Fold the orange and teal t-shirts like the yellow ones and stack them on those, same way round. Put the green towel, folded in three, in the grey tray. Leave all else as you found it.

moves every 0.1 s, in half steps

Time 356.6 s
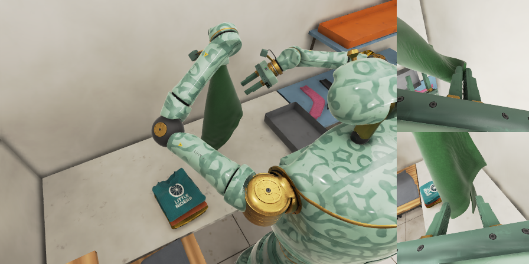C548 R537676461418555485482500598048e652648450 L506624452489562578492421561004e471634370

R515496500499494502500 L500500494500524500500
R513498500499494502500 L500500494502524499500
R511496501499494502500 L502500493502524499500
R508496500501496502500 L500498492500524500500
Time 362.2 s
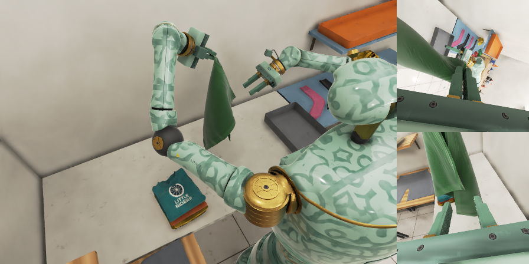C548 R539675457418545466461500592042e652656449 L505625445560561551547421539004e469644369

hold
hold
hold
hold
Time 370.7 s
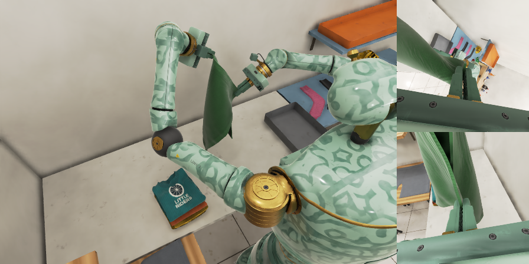C548 R528676456421552469459493591003e640653450 L504625448553562558542422546004e469645369

R535468540523510487500 L492500517498472501500
R535468540523510485500 L492500517498472501500e504500505
R534466538523510485500 L492500517498472501500
R532466536525510486500 L492500517498472501500
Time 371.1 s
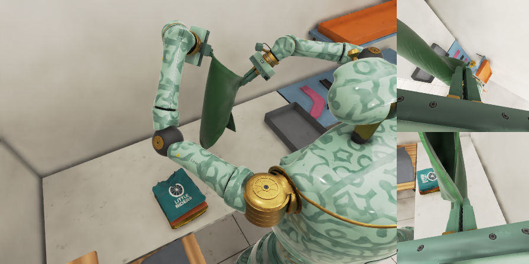C548 R535669464425564484465481592003e645641450 L502625452539564566531423555004e469644369

R530466537525510484500 L491500517498472501500
R525464536523510485500 L492500517496474501500
R523462535523510487500 L492500517496472499500
R523462535525510486500 L492500517498472501500
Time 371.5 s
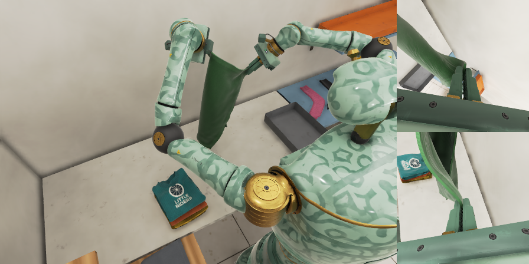C548 R540662472432573502469469590003e647631449 L500625456525565571519424563004e470642370

R520462532525512484500 L492500517498472501500
R517460530525512484500 L492500517498472501500
R515460531523510487500 L492500517498472501500
R515458531523510487500 L494502516498472501500
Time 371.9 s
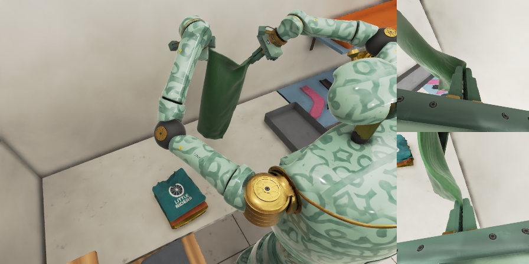C548 R544654479441578520472456585003e646621447 L499626460509567574506426567004e472639371

R515456529523510485500 L495500518498472501500
R512456528525510484500 L495500518496472501500
R510454528525510486500 L495500518496474501500
R510452528525512486500 L495500518498472501500
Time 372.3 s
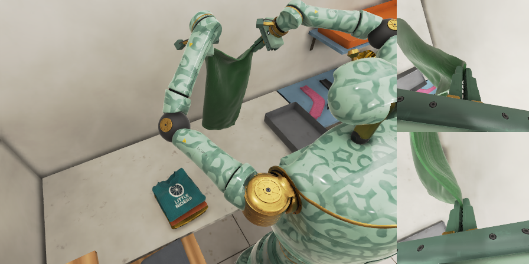C548 R547644486451579538472445579003e643612444 L497626464494569573492427568004e475635374

R510452526523512487500 L497502518498472501500
R508450527523510487500 L495500518498472501500
R507448525525510486500 L497500518498474501500
R505450524523510487500 L497500518498474501500
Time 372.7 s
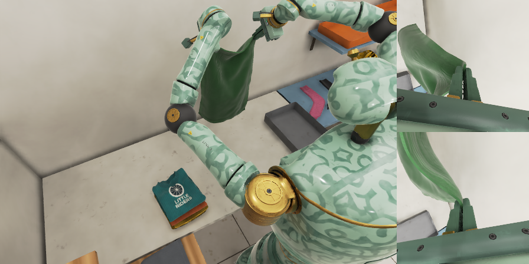C548 R548634492463575555472435570003e638604439 L496627468479570569479428566004e480631378

R501458518519508488500 L498500515498478501500
R502466514516506489500 L499498511498482501500
R501476510510504493500 L500500506498488501500
R499484504508504498500 L499500504500492500500
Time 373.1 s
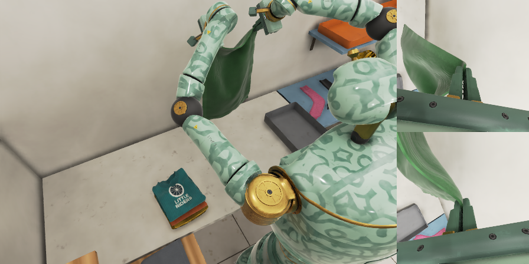C548 R548628495470571563471430565003e633599436 L496627471471571565471429565004e485628381

R500492500
R501498498502500499500
hold
hold
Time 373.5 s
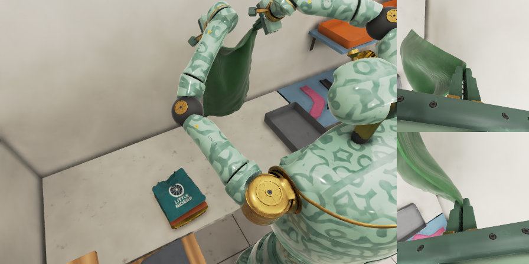C548 R548627495471571564471429564003e632599435 L496627471471571564470429564004e485628382

R500498500
R500502500 L500502500
R499510498e500510500 L500510500e501512504
R500524500e501522502 L500524500e499526504
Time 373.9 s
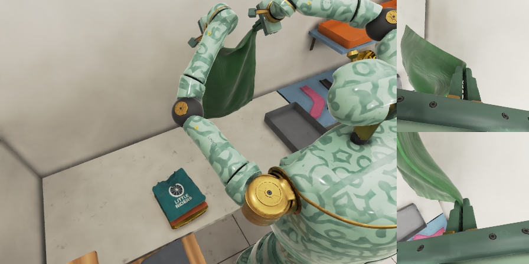C548 R548629495471571564471429564003e632600436 L496629471471571564470429564004e485629382

R500536500e500536506 L500536500e497536505
R498542501e502542508 L500542500e493542504
R500552500500500500500e503546512 L500552500498500501500e491548505
R500548500e503544510 L500548500e493546504
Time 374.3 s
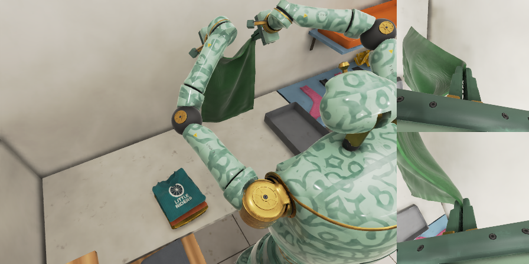C548 R548640495471571564471429564003e633608437 L496639471470571564471430565004e484638383

R500544500e503544510 L500546500e491544505
R502542499e502542508 L501542498e491544505
R502542499500500500500e502542508 L499542498e491544505
R500540500e500542508 L499540498e491542505
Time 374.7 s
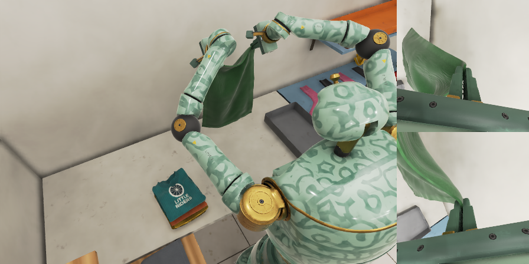C548 R548649496471571564471430565003e633618439 L495649472470571564471430565004e482648384

R499540498e501542510 L500542500e491542505
R499540498e503540510 L502540499e491540505
R501542498e503540510 L501542498e489540505
R502540499e503540510 L501538498e488538503
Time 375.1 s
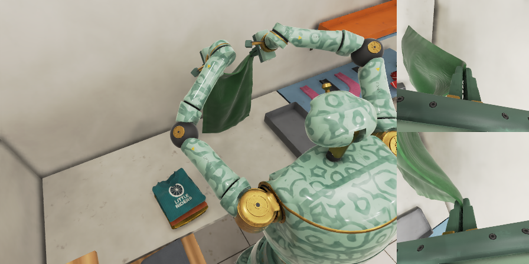C548 R548658496471571564471430565003e634627441 L496658472470571564471430565004e480657385

R499538498e503542510 L500538500e489536505
R499538498e503542510 L500540500e489538505
R501542498e503544512 L501544498e487540504
R501544498e504544513 L501542498e487538504
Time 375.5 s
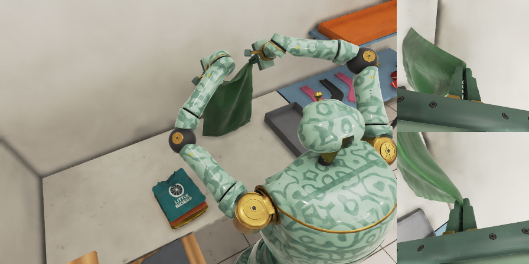C548 R548668495471571564471430565003e634636444 L496668472470571564471430565004e477665386

R501534498e503538512 L501534498e488530501
R501524498e502532508 L501524496e490522501
R503512495e501524504 L503510495e492512500
R501502496 Le498500499
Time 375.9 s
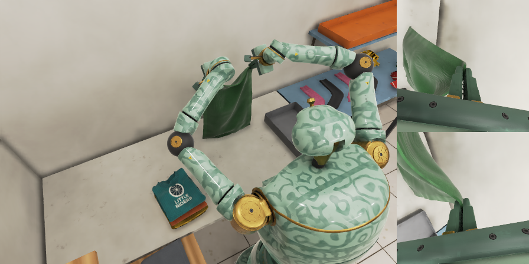C548 R548672495471571564471430565003e635643445 L496672471470571564471429565004e475670387

R501496498 L501498498
hold
L501502498
hold
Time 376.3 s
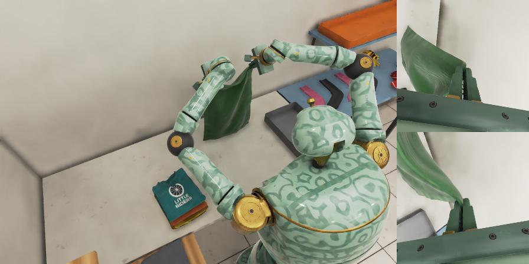C548 R548672495471571564471430565003e635643445 L496672471470571564471430565004e475669386

hold
L501500498502500499500
hold
hold
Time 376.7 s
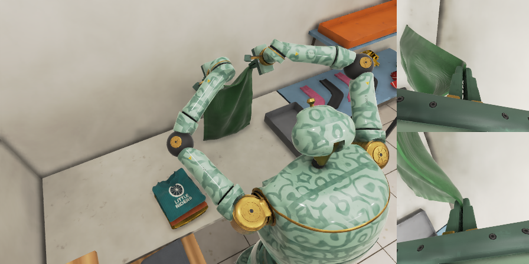C548 R548672495471571564471430565003e635643445 L496672471471571564470429564004e475670386

hold
hold
hold
hold
